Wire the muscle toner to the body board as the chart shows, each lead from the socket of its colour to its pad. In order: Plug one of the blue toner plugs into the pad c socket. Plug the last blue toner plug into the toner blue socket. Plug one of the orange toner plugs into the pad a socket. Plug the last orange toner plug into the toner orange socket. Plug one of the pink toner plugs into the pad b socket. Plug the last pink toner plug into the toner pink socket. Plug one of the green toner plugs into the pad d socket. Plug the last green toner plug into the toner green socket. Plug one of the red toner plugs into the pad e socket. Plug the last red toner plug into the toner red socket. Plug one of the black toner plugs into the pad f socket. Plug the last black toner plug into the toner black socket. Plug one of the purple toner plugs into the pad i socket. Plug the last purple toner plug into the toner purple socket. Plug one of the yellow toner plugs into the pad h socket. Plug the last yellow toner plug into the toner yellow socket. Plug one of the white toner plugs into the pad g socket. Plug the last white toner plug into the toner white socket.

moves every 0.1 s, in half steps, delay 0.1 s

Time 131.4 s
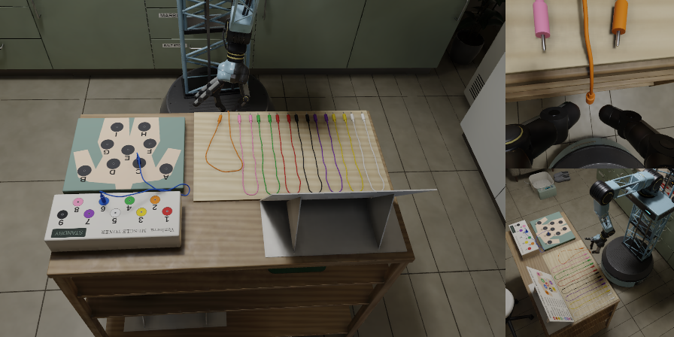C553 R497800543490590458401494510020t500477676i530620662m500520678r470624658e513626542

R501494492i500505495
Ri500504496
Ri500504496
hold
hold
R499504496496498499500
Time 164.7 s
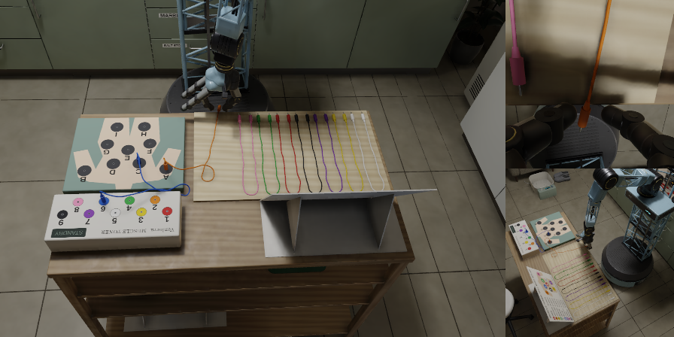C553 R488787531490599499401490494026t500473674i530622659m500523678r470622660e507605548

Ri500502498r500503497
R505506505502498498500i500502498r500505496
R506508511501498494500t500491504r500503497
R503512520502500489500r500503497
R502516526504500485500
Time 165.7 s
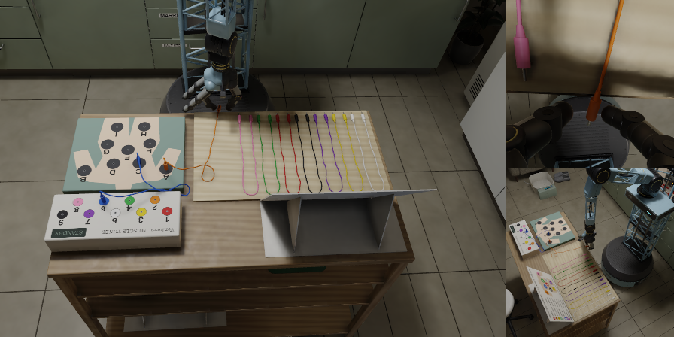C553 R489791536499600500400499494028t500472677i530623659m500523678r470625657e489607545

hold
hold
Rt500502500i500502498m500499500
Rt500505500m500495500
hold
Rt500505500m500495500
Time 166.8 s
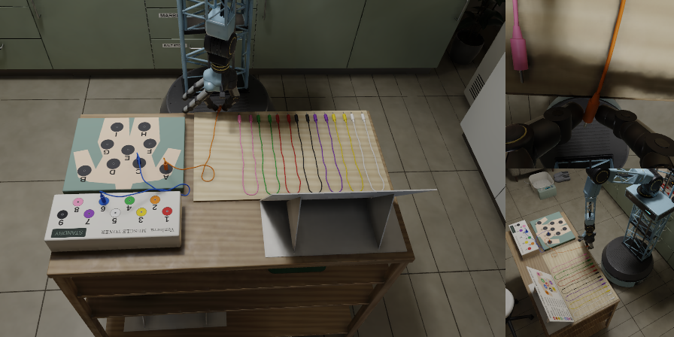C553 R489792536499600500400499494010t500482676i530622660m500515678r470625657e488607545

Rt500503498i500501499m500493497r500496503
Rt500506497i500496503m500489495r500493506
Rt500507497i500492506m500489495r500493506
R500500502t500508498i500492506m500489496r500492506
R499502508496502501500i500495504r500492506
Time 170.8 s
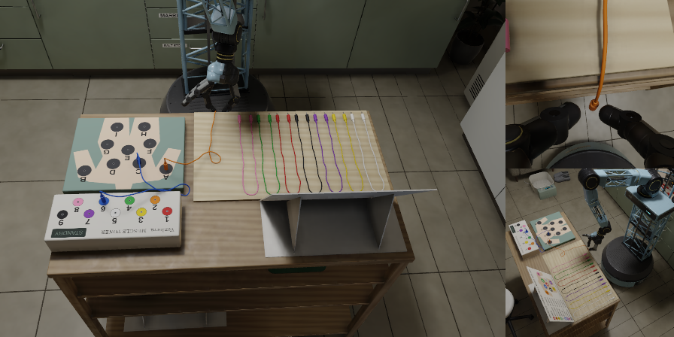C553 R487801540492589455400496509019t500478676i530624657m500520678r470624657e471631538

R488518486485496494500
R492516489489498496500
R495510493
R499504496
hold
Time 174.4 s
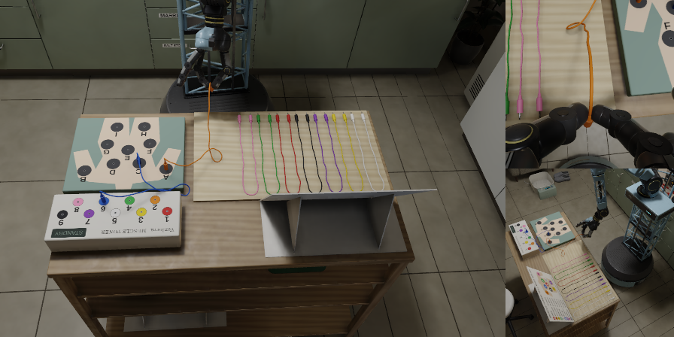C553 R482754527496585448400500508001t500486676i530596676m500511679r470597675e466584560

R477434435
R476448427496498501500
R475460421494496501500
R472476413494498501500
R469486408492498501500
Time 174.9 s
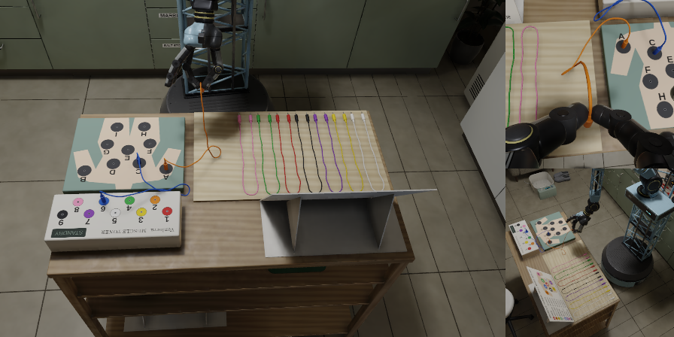C553 R475739507496584445400499506001t500486676i530595676m500511679r470595676e465570572

R470496404490496502500
R468498402490496502500
R468500402490496502500
R467500400490496502500e477536473
R467502400490498500500e477540471
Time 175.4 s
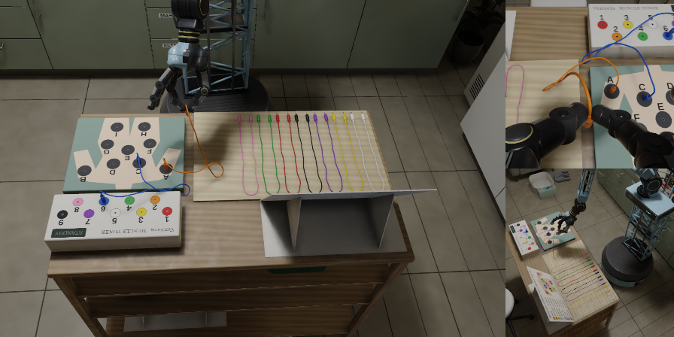C553 R465738478497579439400498503001t500486676i530595676m500511679r470595676e458578566

R467502400488498500500
R468502402488496502500
R468500402490496502500
R470502404490496502500
R470506406490498502500
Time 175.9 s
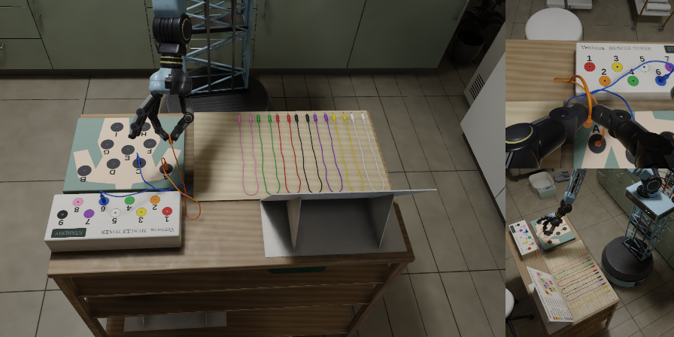C553 R456739453498574433400497500001t500486676i530595676m500511679r470595676e453588560

R472512413490498500500
R475520423490498500500
R477530435492498501500
R483538446
R489544459
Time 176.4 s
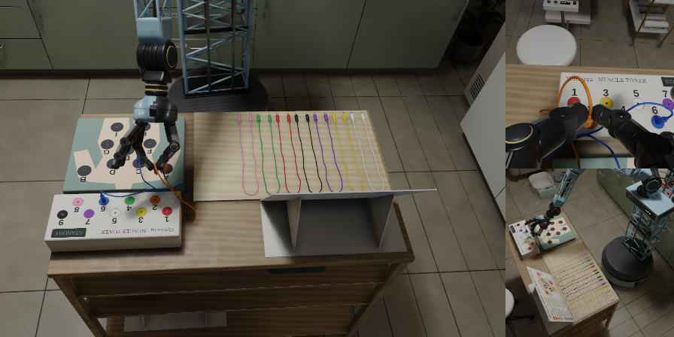C553 R449745430499569428400496498001t500486676i530595676m500511679r470595676e445607552

R491544469496500499500
R495540481
R496534487498500500500
R498524490
R499516496
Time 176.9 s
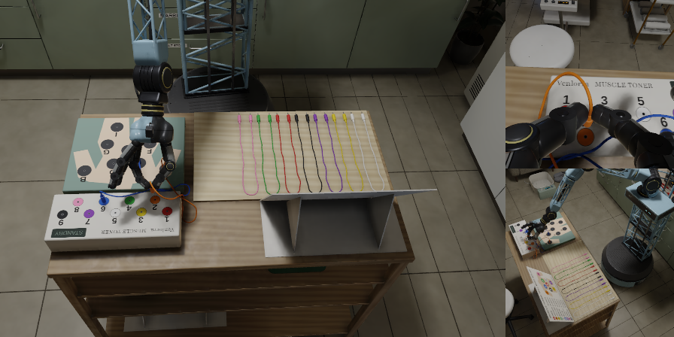C553 R447754424499568427400496498001t500486676i530595676m500511679r470595676e443617548

R498506498
R500502500
hold
hold
hold
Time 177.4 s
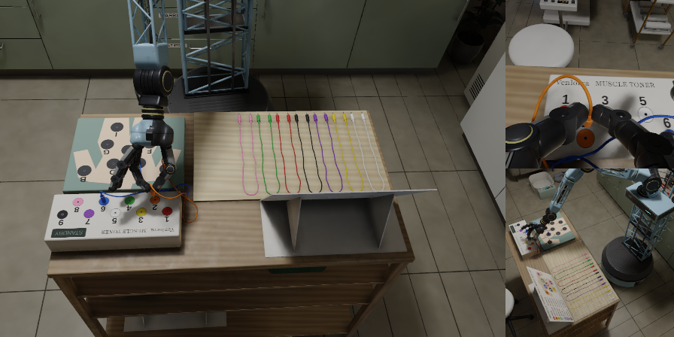C553 R447756424499568427400496498001t500486676i530595676m500511679r470595676e443619548

hold
hold
R501506504
R499514508
R498522512
R498528514498500500500
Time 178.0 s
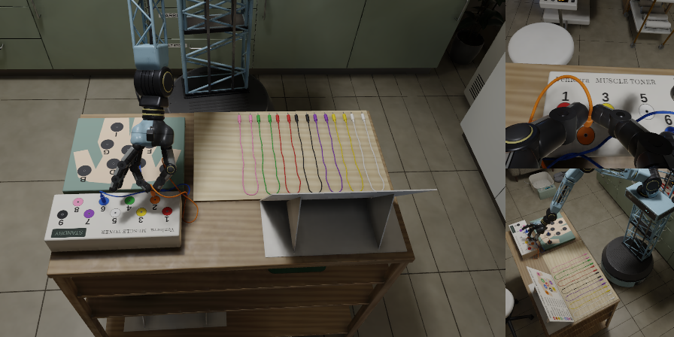C553 R446759425499568427400496498001t500486676i530595676m500511679r470595676e442621547

R500526512
R501522508
R501520504
R500518502e505512495
R500512500
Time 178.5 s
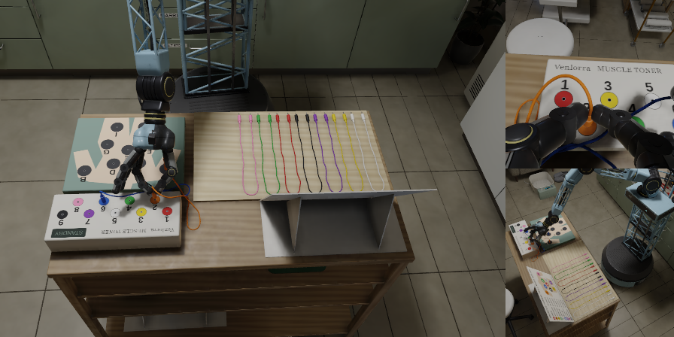C553 R446765427499567426400496498001t500486676i530595676m500511679r470595676e441625546

R500506500
hold
R500504500
hold
hold
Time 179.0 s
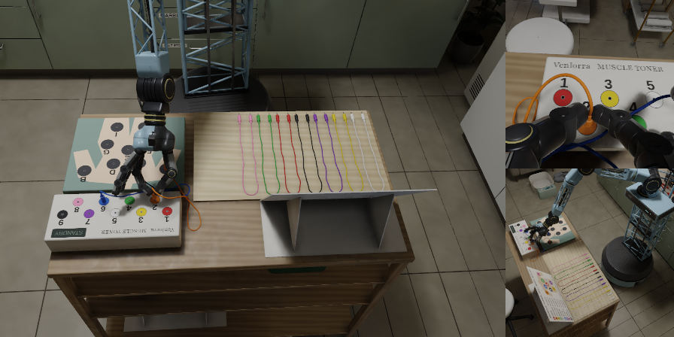C553 R446765427499567426400496498001t500487676i530595676m500511679r470595676e441626546

R500506500
R500510500
R500516500500500500500
R500522500
R500524502
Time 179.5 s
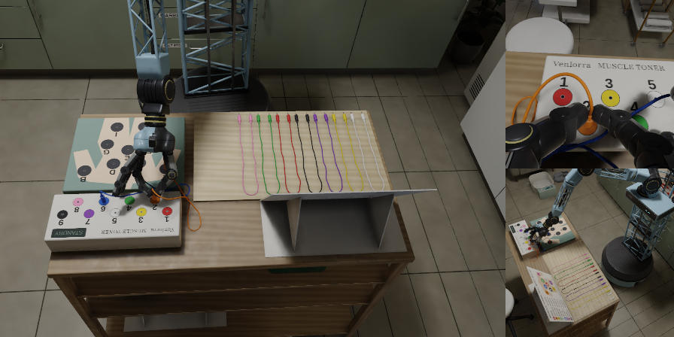C553 R446767427499567425400496498001t500487676i530595676m500511679r470595676e441627546

R500528502
R500530502
R500524502
R500526502
hold
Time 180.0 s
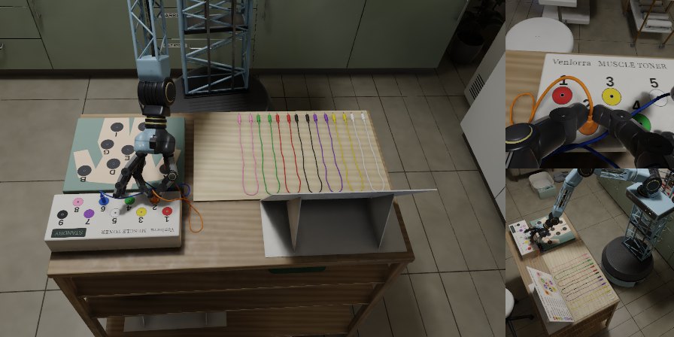C553 R446768427498566425400496498000t500487675i530595676m500511678r470595676e441629545

hold
R500512502
R500502502
R500502500t500504498i500507496m500492496r500508496
R500502500t500496499i500517491m500502498r500519490
Rt500491500i500523487m500509499r500523486
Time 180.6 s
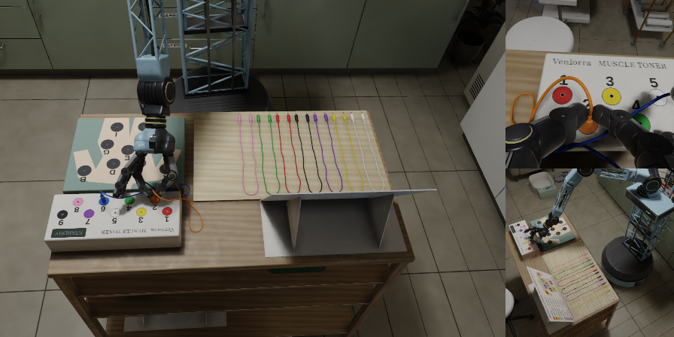C553 R446768427499567426400496498001t500487676i530596676m500511679r470596676e441628546

Rt500491500i500520487m500510500r500520486
Rt500491501i500514489m500509501r500512490
Rt500496501i500509493m500504501r500510491
Rt500499500r500509492
Rr500505496
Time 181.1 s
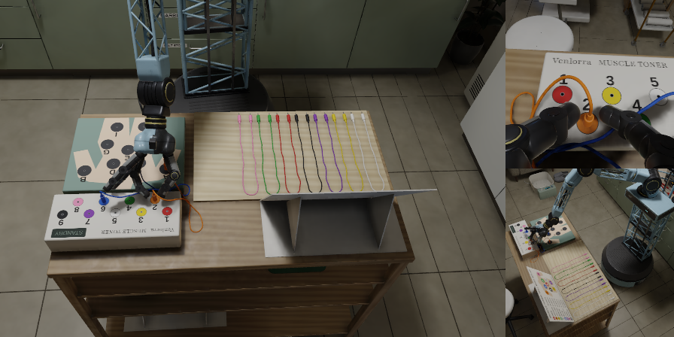C553 R446769427499567426400496498021t500477676i530624658m500521678r470620661e441628546

hold
Rr500503497
hold
Ri500502498r500501499
R500498502t500501500m500498500
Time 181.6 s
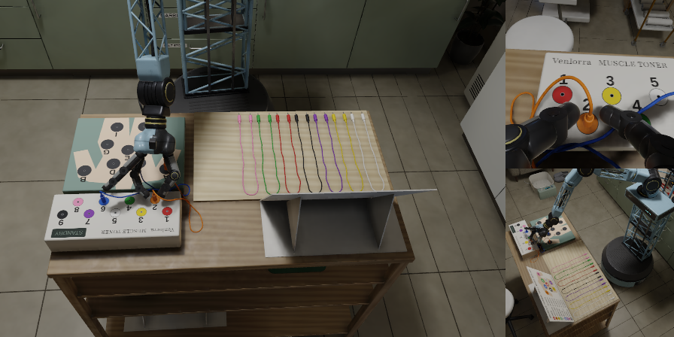C553 R446768427499567426400496498020t500477676i530623658m500521678r470625657e441628546

R499496506t500504500m500495500
R500490510t500502499i500501499m500495498r500498501
R503482518t500501500i500502498m500498499r500499500
R506472525r500501500
R509460533t500502500i500501498m500496500r500501500
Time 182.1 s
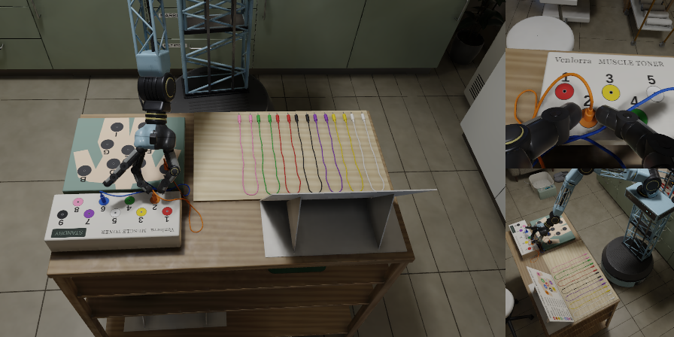C553 R447765431499567426400496498014t500479675i530622659m500517677r470623657e441623547

R517454542502500500500t500500501i500503498m500501501r500501499
R530456550506500499500m500501500
R542462556512500500500t500503499i500502498m500496499r500498502
R551474563518500501500t500501500i500502498m500500501r500501500
R560486567522498500500t500502499i500501500m500498499r500500501
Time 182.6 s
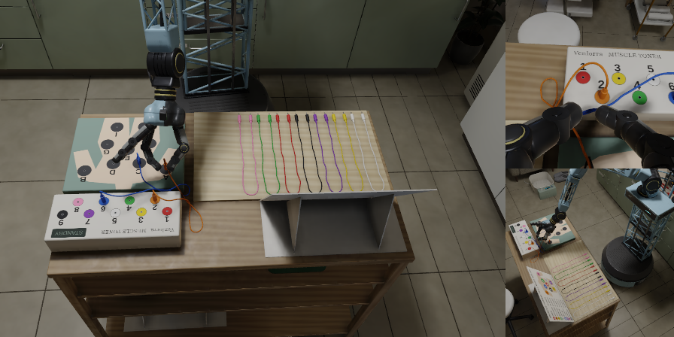C553 R455755443499571430400496498011t500480676i530623658m500515677r470624657e445608551

R564500571526498500500t500500501i500501499m500502501r500500499
R567508574529500501500
R569512578531500501500r500501499
R572512579531500501500i500503497
R569512578533500501500
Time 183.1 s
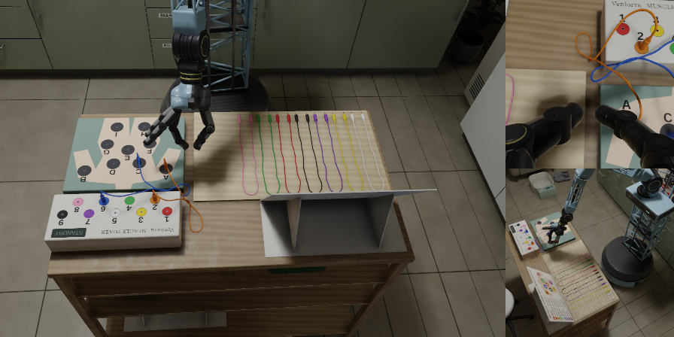C553 R472756464499586449400497496012t500481676i530621660m500516678r470625656e466595553

R569514578533498501500
R571514577531498501500i500505496
R569514578531500501500
R569514578533500501500i500503497
R569514576531498501500e584502508
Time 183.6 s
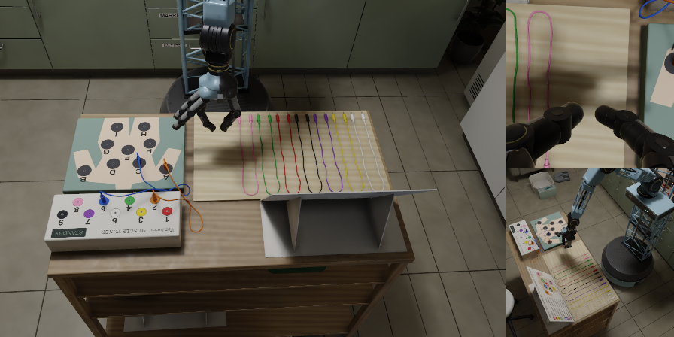C553 R491760486500597474400499495012t500481676i530625657m500516678r470625657e491590555

R567518572529498501500e572508506
R562524569527498502500e563516504
R557534564522498500500
R552540556516500501500i500499501
R540548548510500500500
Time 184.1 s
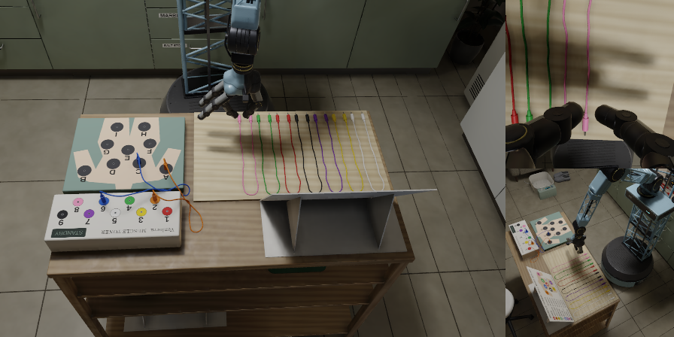C553 R508767505500600496400500494012t500481676i530625656m500516678r470625657e509592556

R533552541
R526548532504500499500
R520538525502500500500
R515528518
R508518511
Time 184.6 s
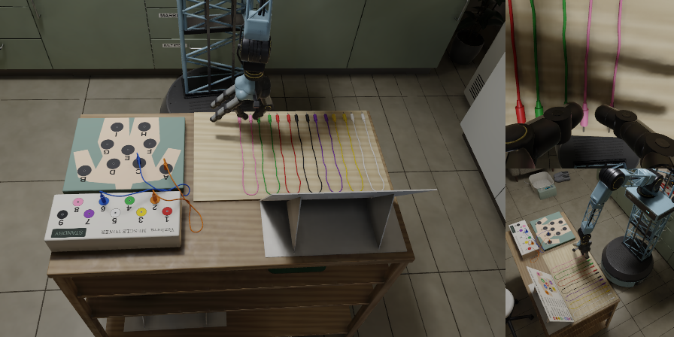C553 R516779514500600500400500494012t500481676i530624657m500516678r470625657e516600553

R503508504
hold
hold
hold
R500508502t500504500m500497500
R501518504t500504498i500499501m500495498r500499501
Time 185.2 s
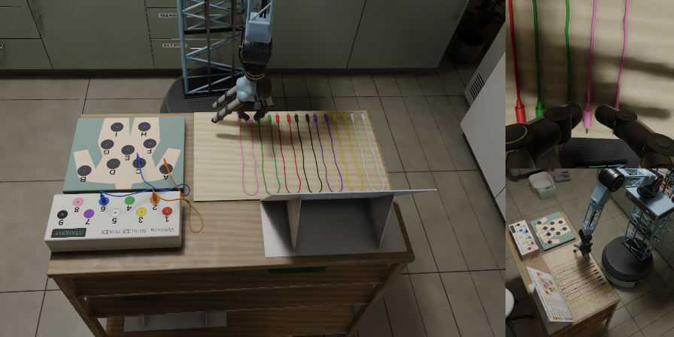C553 R517780515500600500400500494012t500481676i530624657m500516678r470625657e516602552

R500526502t500502500i500501500m500499500r500499500
R500530500t500502499m500498499
R496526503t500504499i500498502m500495499r500498502
R495518507t500501500i500499500m500501500r500502499
R492508515t500503499i500499500m500497499r500499501
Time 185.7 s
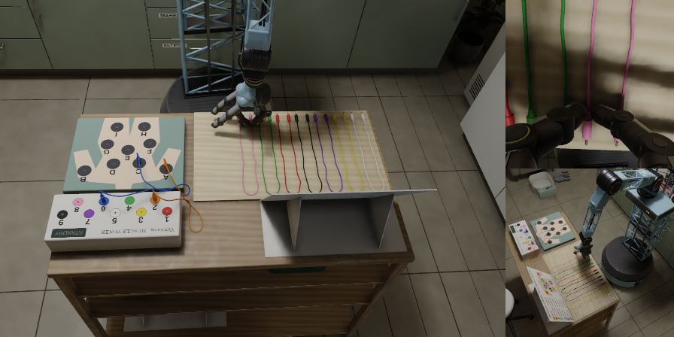C553 R516788516500600500400500494001t500486675i530623659m500511677r470624658e516608549

R490502524t500499500i500502498m500502501r500501499
R489500532t500499501i500505496
R494500535i500505496
R496500537t500501500m500498499r500500501
R496502537t500504499i500497502m500494498r500493506
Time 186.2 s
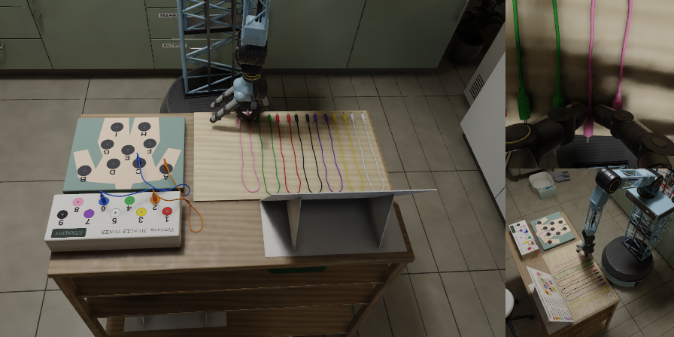C553 R515788524500600500400500494003t500485676i530624658m500512678r470625657e513606549

R498502535t500503499i500494505m500495498
R497502533i500494505r500493506
R498502525t500501500m500498500
R497502519i500501499m500499500
Rt500501500r500501499
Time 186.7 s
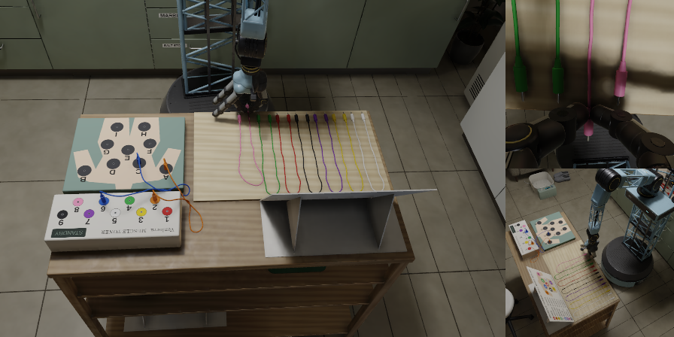C553 R514788531500600500400500494000t500487675i530614666m500510677r470615665e512605550

Rt500499500m500501500
Rt500498500m500502500
hold
Rt500497500m500503500
Rt500495501m500504500
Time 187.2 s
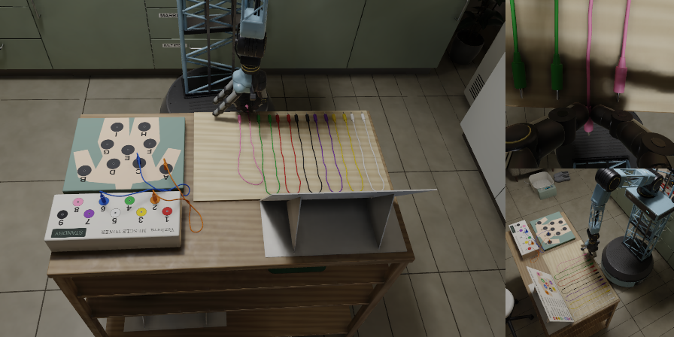C553 R514788532500600500400500494001t500487675i530613667m500511677r470612667e512605549

Rt500490501i500506495m500507500r500507495
Rt500488502m500507501r500509493
R502500500t500488502i500505496r500509492
Rt500490502i500505496m500503501r500508493
Rt500492501i500505496
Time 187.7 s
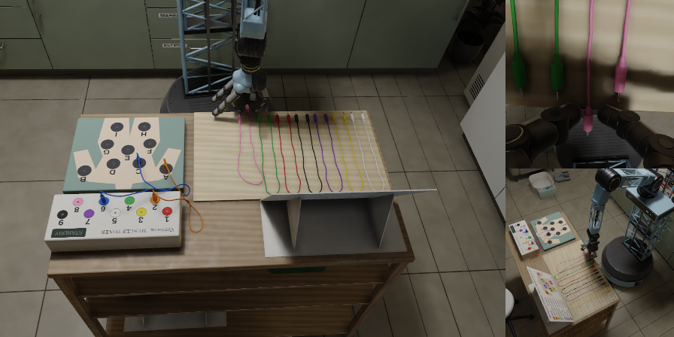C553 R514788532500600500400500494018t500477675i530614666m500519678r470618663e512605550

Ri500505496m500501500
Ri500505496m500501500r500505496
Ri500505496r500505496
Rt500497501i500505496r500505496
Rt500499500i500505495m500497499r500502498
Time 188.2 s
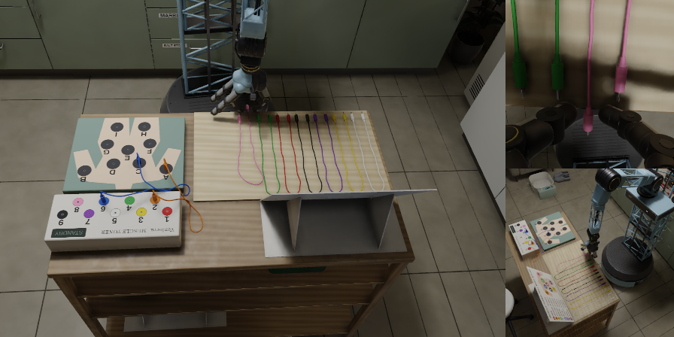C553 R514788532500600500400500494023t500474675i530620661m500520678r470623658e512605550

Rt500502499i500503497m500495498r500500499
R499502506t500502500i500503497m500497499
R498502512i500505496m500502500r500501499
R497504521t500500501m500506502
R498506527t500500501
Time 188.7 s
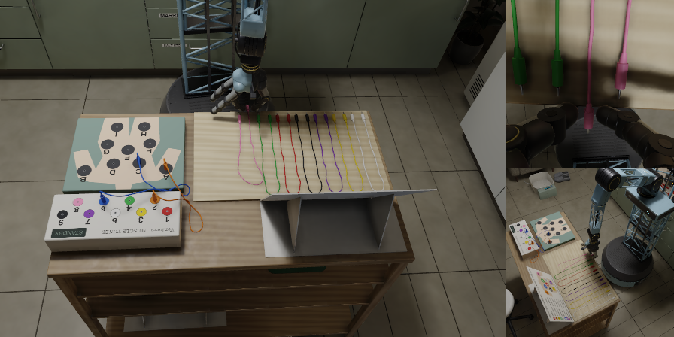C553 R514788533500600500400500494019t500476675i530622660m500518677r470624657e512604550

R498512525
R498512512
R499510506m500501500
R498508502
hold
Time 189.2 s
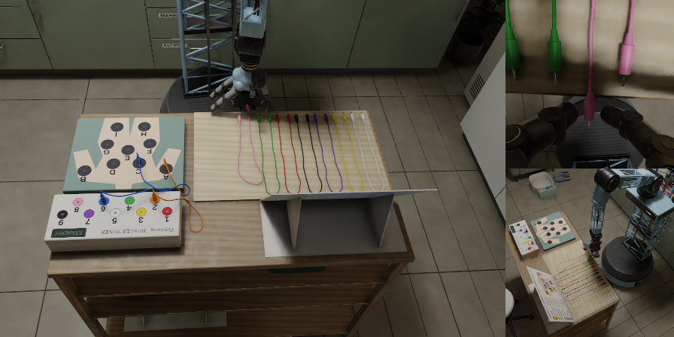C553 R514791537500600500400500494024t500475676i530625657m500522678r470625657e511606548

hold
Rt500502500m500497500
Rt500505500m500494500
Rt500505500
Rt500505500m500494500
Rt500505500m500494500
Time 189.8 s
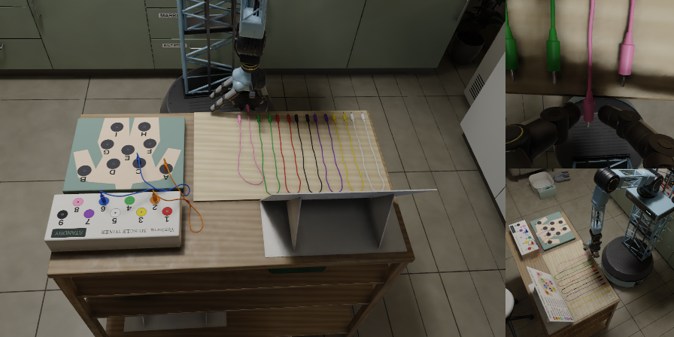C553 R514791537500600500400500494016t500478676i530625657m500518678r470625657e511607548

Rt500505500m500494500
Rt500505500m500494500
Rt500502499i500499500m500496498
Rt500504498i500497502m500491496r500496504
Rt500507496i500493506m500487493r500493506
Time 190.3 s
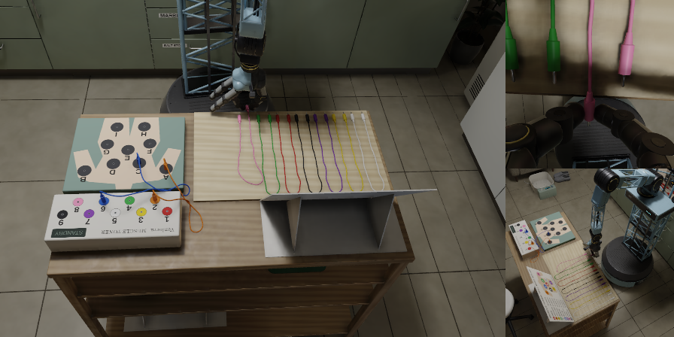C553 R514791537500600500400500494008t500482676i530624658m500514679r470625657e511607548

Ri500492506r500493506
R501502506496502501500t500509497i500492506m500488495r500492506
R500504514490502502500i500492506r500492506
R500508526484504503500i500492505r500492506
R501512532480508501500t500508497i500492505r500492505
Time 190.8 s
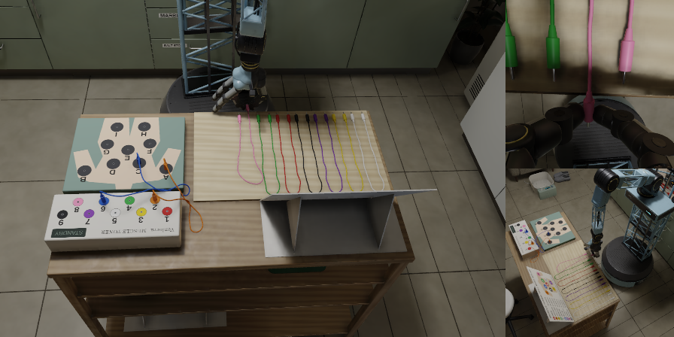C553 R514792539499600497400499495006t500483676i530614665m500513678r470615665e511607548

R501516530478508502500i500492505r500492505e502526489
R500522526476508504500i500492505r500492505e514536488
R502530522474508504500i500492504r500492505e517548483
R501534518474508504500i500491504r500493504e521562482
R502534514474508502500i500492504r500496502e528568485
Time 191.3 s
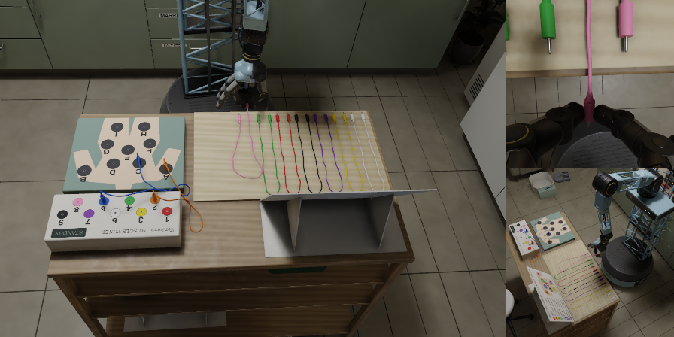C553 R514798546495597474400496503006t500483676i530601673m500513678r470602673e514619544

R502534514476508502500e528570487
R502528512480508503500r500498501
R499518508486506502500t500506498i500499500m500491497
R501510506492502501500t500502499i500501499m500497499r500499500
Rt500499500m500501500r500501500
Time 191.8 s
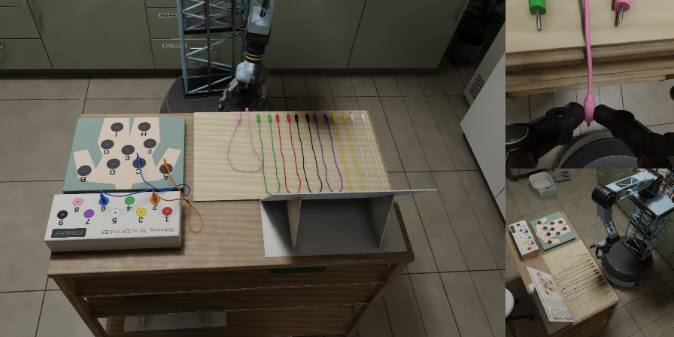C553 R514804548491591459401495511007t500483676i530594676m500513678r470598675e519632542

hold
Rt500499500
Rt500499500m500500499
Rt500497500m500503500
Rt500494500i500510495m500507500r500508495
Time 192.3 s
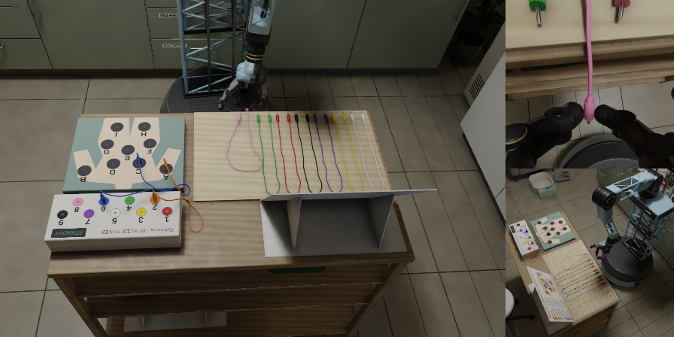C553 R514805548490590458401494510010t500481676i530596675m500515678r470600675e520632542

Ri500519490m500506500r500516489
Rt500498500i500518490m500503500r500517489
R500498498i500518488r500516488
R499494494i500512491r500511491
R500490490i500509493
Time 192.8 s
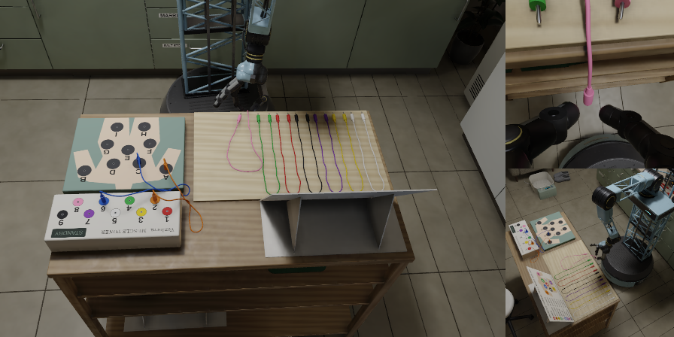C553 R514804548490590458401494511020t500477676i530618663m500521678r470619662e520631542

R501484482
R502478475i500502498r500508493
R501480480
R500486488r500505496
R501494492r500502498
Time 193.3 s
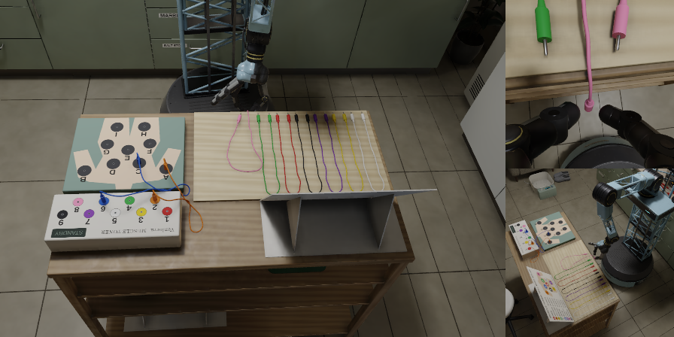C553 R514800544490590458401494511020t500477676i530624658m500520678r470623659e519626543

R501498496
hold
hold
hold
R498504498498498498500
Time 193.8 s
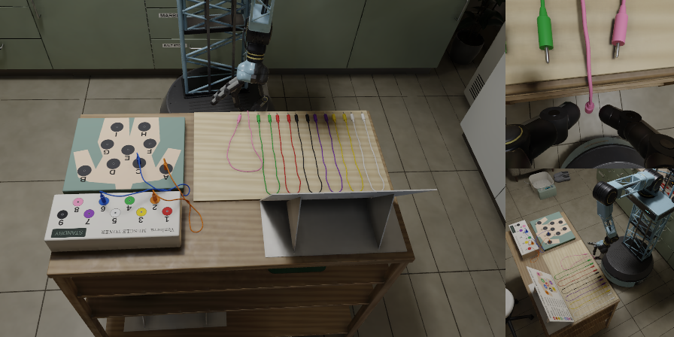C553 R514799543490590458401494511020t500477676i530624657m500520678r470625657e518625544

R497508494495496497500
R494512491493496497500
R496514488493496497500
R497512492
R497508494
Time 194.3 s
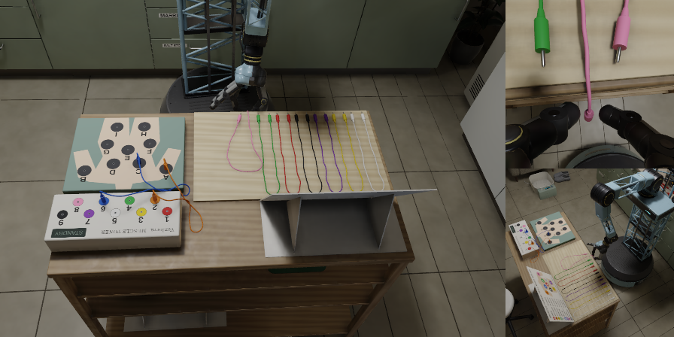C553 R513802540494589454400497508020t500477676i530624657m500520678r470625657e515630541

hold
R500502500
Rt500502500m500498500
Rt500505500m500495500
Rt500505500m500495500
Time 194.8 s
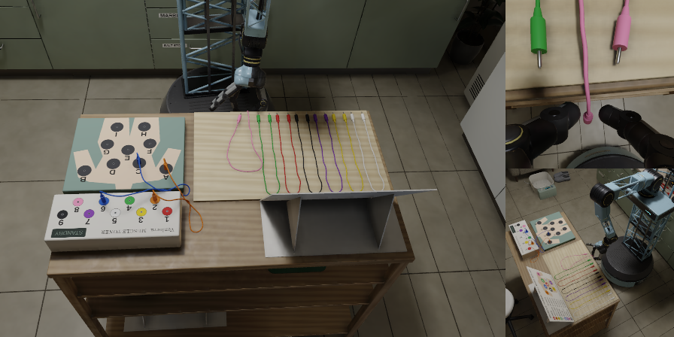C553 R513803540494588454400497508017t500479676i530624657m500519678r470625657e515630541

Rt500505500m500494500
Rt500505500m500494500
Rt500505500m500494500
Rt500505500m500494500
Rt500501499m500498499
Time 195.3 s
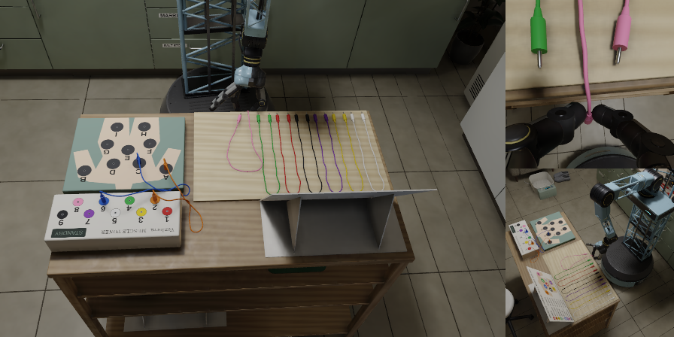C553 R513803540494588454400497508004t500485676i530624657m500512679r470625657e515630541

Rt500503498i500498502m500494497r500498502
Rt500506497i500493506m500490495r500493506
Rt500507497m500489495
Rt500507497i500492506m500489495r500493506
Ri500492506r500492506
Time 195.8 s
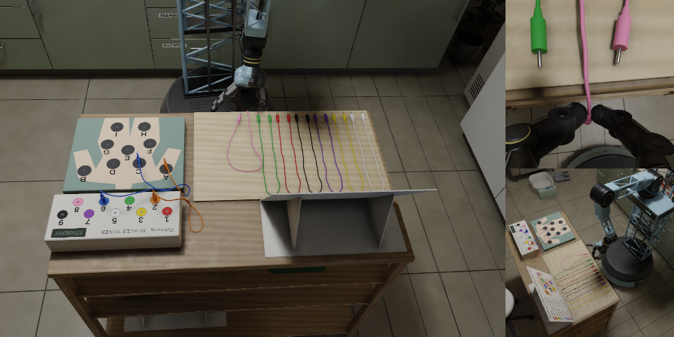C553 R513803540494588454400497508002t500485676i530619662m500511678r470619662e515630541

Ri500492506r500492506
Rt500507497i500492505m500489495r500492506
R500498500i500492505m500488495r500492505
R500492500i500492505
R500484502i500492505r500497502
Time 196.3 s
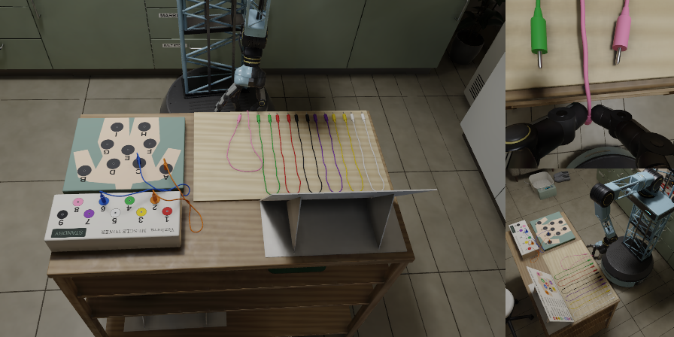C553 R513802540494588454400497507001t500486675i530606671m500510678r470606671e515630541

R500472502i500492504r500496502
R498460502
R499446504
R498436502i500496501r500497502e495430521
R492426499i500497501r500496502e492418528
